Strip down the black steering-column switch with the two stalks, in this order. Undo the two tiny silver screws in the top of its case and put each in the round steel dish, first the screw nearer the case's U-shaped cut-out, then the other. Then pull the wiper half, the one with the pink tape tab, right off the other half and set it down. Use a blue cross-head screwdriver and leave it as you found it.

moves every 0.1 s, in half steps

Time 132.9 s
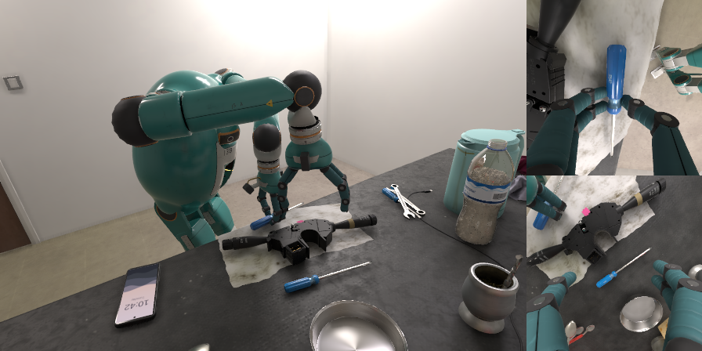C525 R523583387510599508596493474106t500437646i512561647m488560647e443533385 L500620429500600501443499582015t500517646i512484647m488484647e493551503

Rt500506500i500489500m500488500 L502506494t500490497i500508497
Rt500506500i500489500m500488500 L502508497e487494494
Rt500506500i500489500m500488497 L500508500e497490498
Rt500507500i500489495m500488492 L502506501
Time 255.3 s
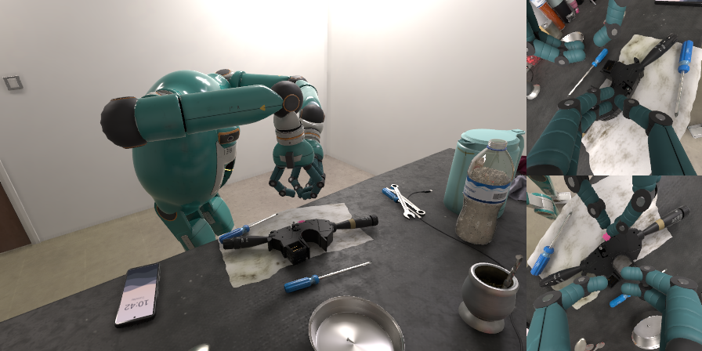C525 R517590406510599508597493476016t500483629i512516630m488516630e438533384 L523598422479564426424537554001t500509645i512491646m488490646e531550539

R486524548 L557502496470494517500
R487532544 L548524483477494514500
R489538536502500501500 L534542469484496511500
R493542519 L515550465
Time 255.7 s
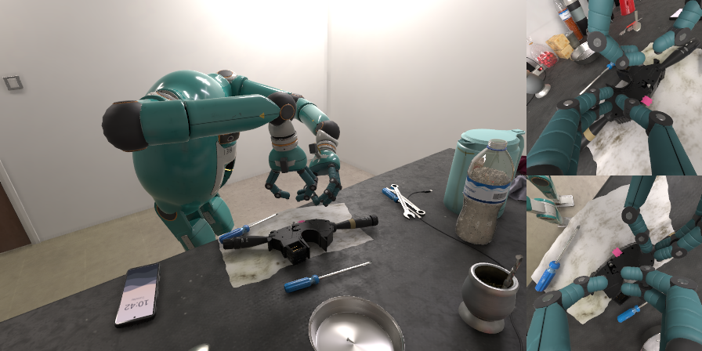C525 R514597415509599508597493476016t500483629i512516630m488516630e438535383 L532604417476550417419536546003t500511646i512491646m488490646e528566539

R497542505 L505544470
R499536502 L501524484498500499500
R500532500
R500528500 L500500500
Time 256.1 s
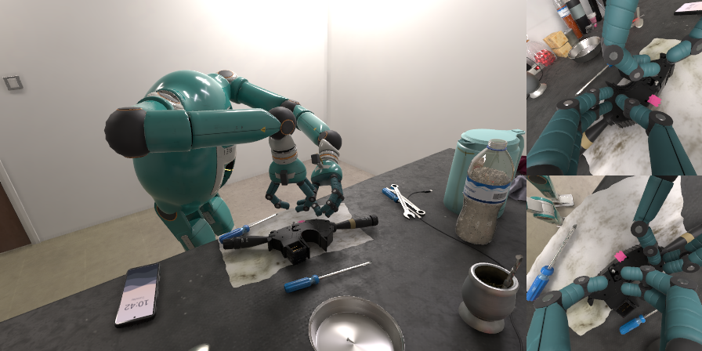C525 R514605415509599509597493476016t500483629i512516630m488516630e439537383 L532608414475550417419537546003t500511646i512491646m488490646e524570534

R500524500
R500514500
hold
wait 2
L500504500
